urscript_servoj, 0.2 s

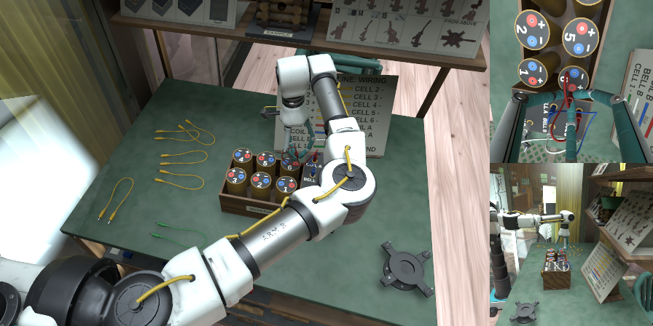R joints 91 51 -89 67 -97 98 -141, 603 -401 199, -8 -14 -99, 91 -41 -1, 7, tips 0 -12 200, 8 4 199, -8 4 200. Torso joints 449. Base. Camera -65 -389 992, 60 14 -78, 19 -98 -3
servoj([1.5966, 0.8943, -1.5526, 1.1680, -1.6962, 1.7167, -2.4610])
rq_move(244)
set_thumb([0.000, -0.012, 0.200])
set_index([0.008, 0.004, 0.199])
set_middle([-0.008, 0.004, 0.200])
set_torso([0.449])
set_base([0.000, 0.000, 0.0000])

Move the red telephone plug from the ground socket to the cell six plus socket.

servoj([1.5900, 0.9010, -1.5454, 1.1619, -1.6827, 1.7082, -2.4720])
rq_move(255)
set_thumb([0.000, -0.002, 0.197])
set_index([0.001, -0.002, 0.196])
set_middle([0.001, -0.004, 0.196])
set_base([0.000, 0.000, -0.0001])
